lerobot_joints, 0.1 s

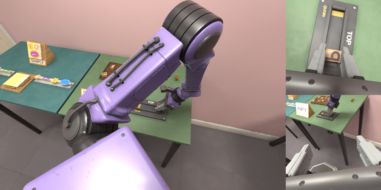R joints 141 115 46 140 109 77 -72, 335 -187 1110, 13 90 -43, 98 -17 -6, 94. L joints 130 -5 -4 107 140 58 137, 387 341 894, -39 43 -82, 74 67 0, 33. Torso joints 784. Base. Head 56 52. Camera 92 62 1493, 35 51 -79, 83 -56 0
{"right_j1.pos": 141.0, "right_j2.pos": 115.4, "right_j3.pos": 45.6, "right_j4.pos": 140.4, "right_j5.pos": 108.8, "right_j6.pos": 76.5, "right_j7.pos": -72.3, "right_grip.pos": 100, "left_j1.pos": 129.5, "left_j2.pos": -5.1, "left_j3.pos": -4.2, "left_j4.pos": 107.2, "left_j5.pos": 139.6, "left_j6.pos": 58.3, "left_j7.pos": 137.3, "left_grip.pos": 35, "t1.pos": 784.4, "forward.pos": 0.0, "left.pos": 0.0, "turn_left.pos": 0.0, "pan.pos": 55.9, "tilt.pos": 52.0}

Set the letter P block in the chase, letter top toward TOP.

{"right_j1.pos": 140.9, "right_j2.pos": 115.5, "right_j3.pos": 45.7, "right_j4.pos": 140.5, "right_j5.pos": 108.8, "right_j6.pos": 76.6, "right_j7.pos": -72.3, "right_grip.pos": 100, "left_j1.pos": 127.3, "left_j2.pos": -5.3, "left_j3.pos": -4.0, "left_j4.pos": 106.1, "left_j5.pos": 139.7, "left_j6.pos": 57.1, "left_j7.pos": 138.6, "left_grip.pos": 27, "t1.pos": 784.4, "forward.pos": 0.1, "left.pos": 0.0, "turn_left.pos": 0.0, "pan.pos": 55.8, "tilt.pos": 52.0}
